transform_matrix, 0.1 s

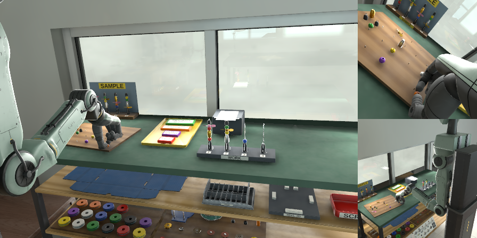R 521 60 11, 5 1 -100, 100 7 5, 0, tips 22 42 129, 24 69 131, 8 52 90, -14 48 79. Base. Camera -364 -591 466, 88 35 -32, 35 -94 -6
matrix: -0.068 0.996 0.054 0.521 0.998 0.068 0.009 0.060 0.006 0.054 -0.999 0.011; gripper: 0.000; thumb: 0.022 0.042 0.129; index: 0.024 0.069 0.131; middle: 0.008 0.052 0.090; ring: -0.014 0.048 0.079
base: 0.000 0.000 0.000

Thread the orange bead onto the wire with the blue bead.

matrix: -0.068 0.996 0.053 0.521 0.998 0.068 0.009 0.060 0.006 0.054 -0.999 0.011; thumb: 0.022 0.041 0.129; index: 0.024 0.068 0.131; middle: 0.007 0.052 0.089; ring: -0.013 0.048 0.079
